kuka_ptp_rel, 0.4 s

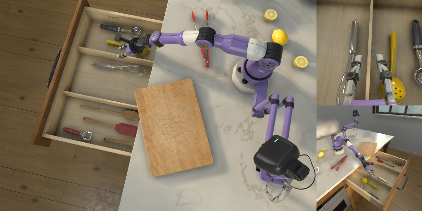R joints 4 82 44 -3 12 172, 588 -25 96, 67 1 -74, 9 -99 6, 27. Camera 296 452 1161, 6 -24 -97, -98 -21 -1

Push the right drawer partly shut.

PTP_REL {A1 -0.13, A2 10.97, A3 -12.48, A4 0.07, A5 1.50, A6 0.17}
